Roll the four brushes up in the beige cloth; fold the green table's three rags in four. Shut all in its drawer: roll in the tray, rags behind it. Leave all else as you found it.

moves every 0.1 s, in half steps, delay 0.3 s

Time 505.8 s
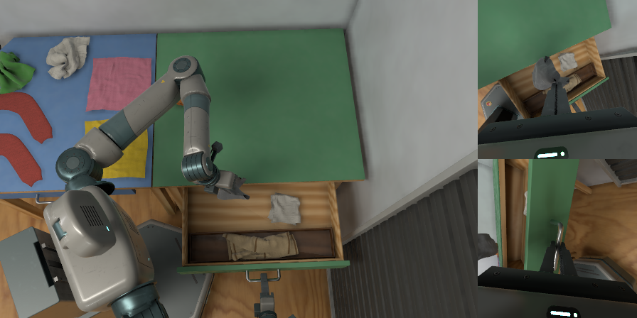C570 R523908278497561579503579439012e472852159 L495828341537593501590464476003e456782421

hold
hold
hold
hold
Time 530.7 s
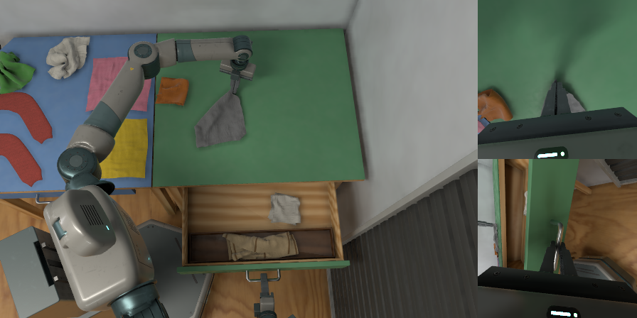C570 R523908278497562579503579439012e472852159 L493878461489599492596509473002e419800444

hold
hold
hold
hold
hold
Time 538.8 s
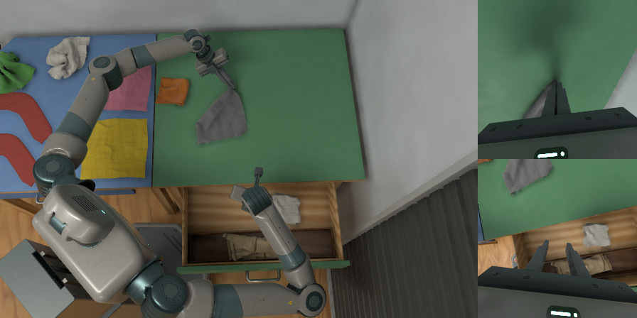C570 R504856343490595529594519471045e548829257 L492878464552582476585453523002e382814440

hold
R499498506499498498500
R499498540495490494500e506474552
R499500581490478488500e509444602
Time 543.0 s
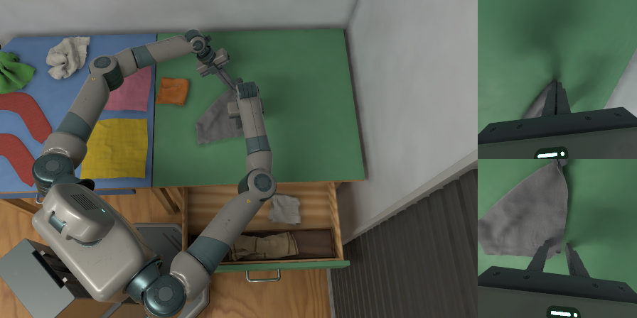C570 R504882422498600500599502517042e511813337 L493878464552582476585453523002e382814440

R493504495500500500493
R492504494
R492504494500500500496
R491504495
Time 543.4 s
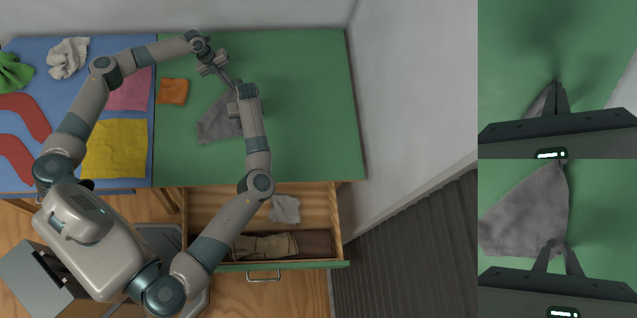C570 R503883422498600500599502517024e511813337 L493878464552582476585453523002e382814440

R492504494500500503494
R491504495
R493504495500500503497
R491504495500500503500
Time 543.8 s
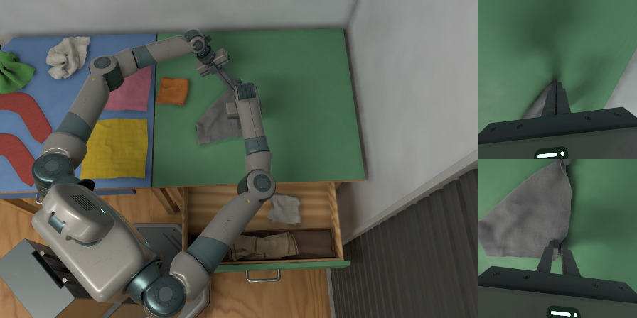C570 R502883422498600500599502517014e511813337 L493878464552582476585453523002e382814440

R491504495500500503497
R491504495
R491504495498500504497
R491504495
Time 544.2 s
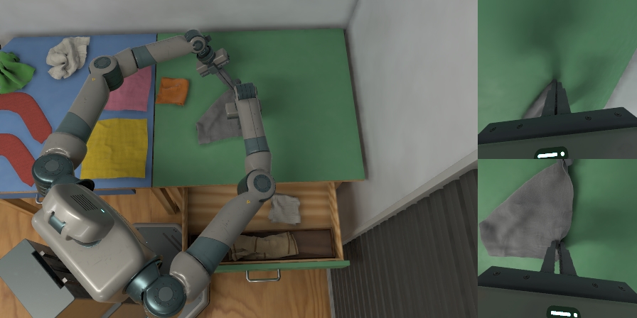C570 R501883422496600500599504517005e511814337 L492878464552582476585453523002e382814440

R491504495499500506500
hold
hold
R496504495
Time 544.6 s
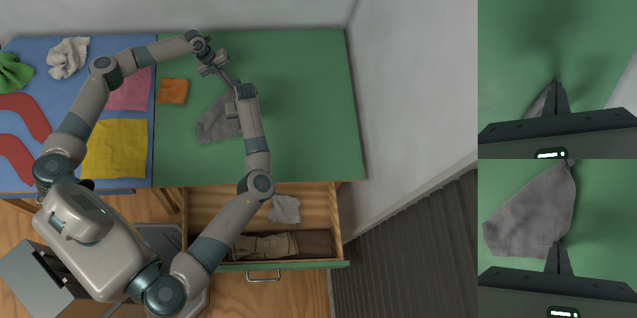C570 R500883422495600499598505517002e511814337 L493878464552582476585453523002e382814440

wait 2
R496494495499500498500e495492504 L500494497
R496482495500500497500e499486506 L499488496
R496470495501500494500e503480503 L497482497
R493458495501500494500 L495476497
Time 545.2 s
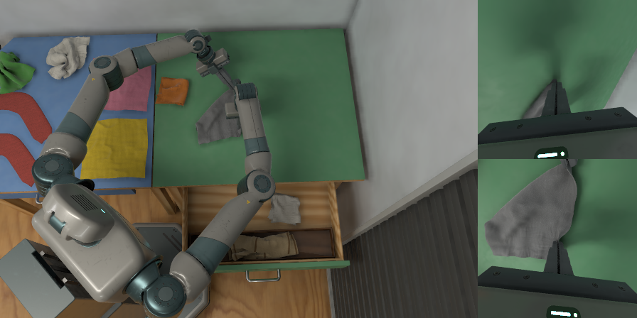C570 R499883422493600499598507517002e511814337 L492878464552582476585453523002e382814440

R491452492501500494500 L494468492498502501500
R488448489502500496500 L493462488498502504500
R488444482502500496500 L490454482494504508500
R484440474500502497500 L489446478492506512500
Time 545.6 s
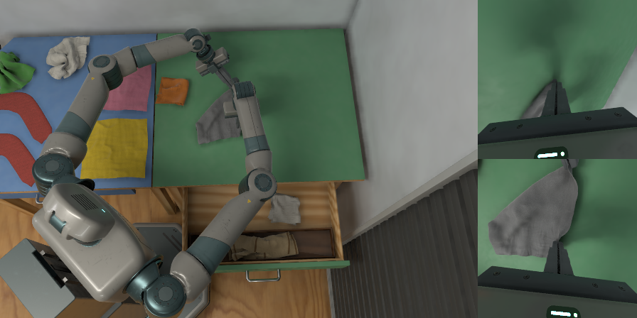C570 R498878421496600499599504517002e513811337 L492876464552582476585453523002e381813440

R479436468500502497500 L487438472490508513500
R473432465 L483432467490510516500
R472430463500502497500 L479430463488510517500
R468428461 L475428461490508519500
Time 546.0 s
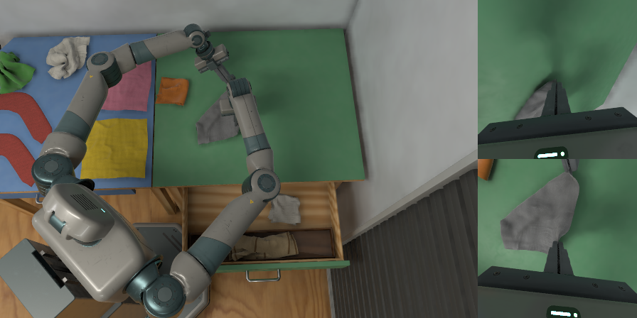C570 R496869419499600500599501516002e516807335 L491868461548583472588457522002e383808441

R464428457500502500500e519458492 L471426459490508519500
R457424455500502500500e524442488 L466422456491508520500e517448502
R449418448503504500500e524432488 L456418450491508523500
R440414443504504502500e524422485 L447414445492508525500
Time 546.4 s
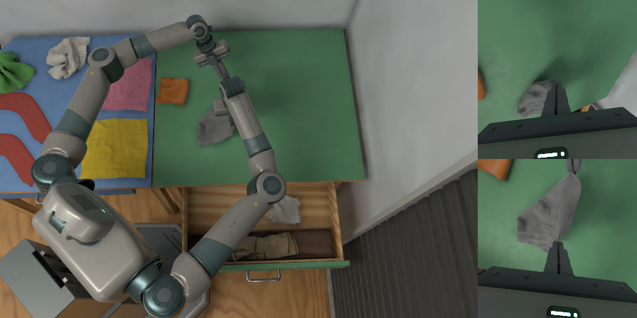C570 R490856412500600501599500515002e520803333 L487855455537586464593469520002e385801442

R435414440505504503500e521430485 L439414442492508525500
R432418440505504503500 L434416443492508522500
R433426444507502502500e510448490 L435424447494508521500
R434436448e503442495 L438436450494506518500
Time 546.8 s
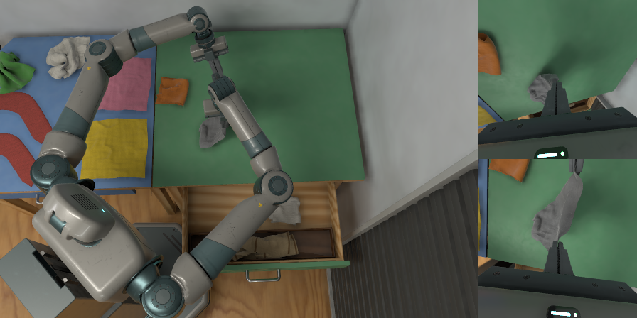C570 R483845405501600503599499513002e524790330 L480844448525588459596480517002e384793443

R439446454504502502500e502442493 L442446455494506515500
R443454459504500502500 L446454459497504513500
R447462464 L448460462498504510500
R449464467504500502500 L451462466499502508500
